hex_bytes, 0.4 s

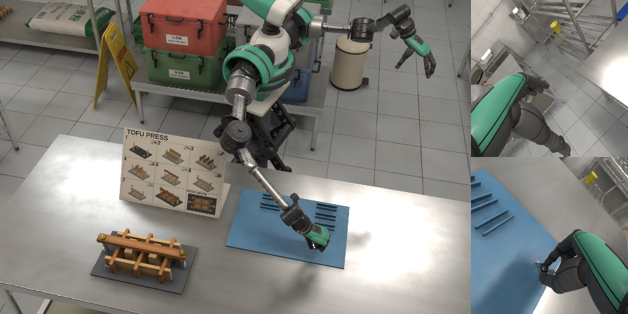R 298 1473 1081, 0 100 1, 100 0 -1, 5, tips 15 32 125, 15 60 126, 7 45 65, -10 41 57, -22 41 52. L 675 1055 1584, 0 100 0, -87 0 49, 96, tips 15 12 123, 21 -106 124, 4 -106 125, -13 -107 122, -28 -104 102. Base. Camera 2330, 0 69 72, 100 -1 0

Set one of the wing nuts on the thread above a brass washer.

7995A472B7FA7F5B9BFFF80A8187ED80A7D87F2800800800800800800800800800800800800800800800000800800800800800800800800800800800800800800800800800800
